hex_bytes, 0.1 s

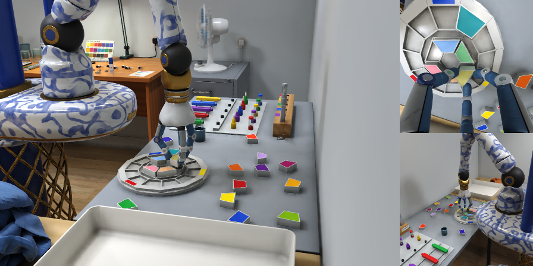R -61 415 951, -1 100 1, 97 1 -23, 28, tips 0 -24 147, 18 12 146, -17 12 146. Base. Camera 1253, 0 35 94, 100 1 0

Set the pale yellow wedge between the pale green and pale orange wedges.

802804836800800800E75800800800800800800800800800800800800
